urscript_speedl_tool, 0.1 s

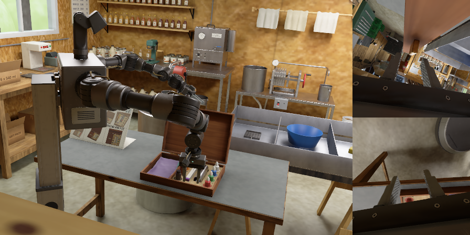R 111 736 1310, 1 100 8, -98 0 18, 50. L 181 553 1927, 77 49 -41, 34 23 91, 41. Base. Camera 924, 2 32 95, 100 -6 0

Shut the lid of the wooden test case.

speedl(in_tool([0.000, 0.000, 0.000, 0.00, 0.00, 0.00]), a=5) # right
rq_move(139) # right
speedl(in_tool([0.024, -0.002, 0.031, 0.00, 0.00, 0.00]), a=5) # left
rq_move(160) # left
set_base([0.000, 0.000, 0.00])
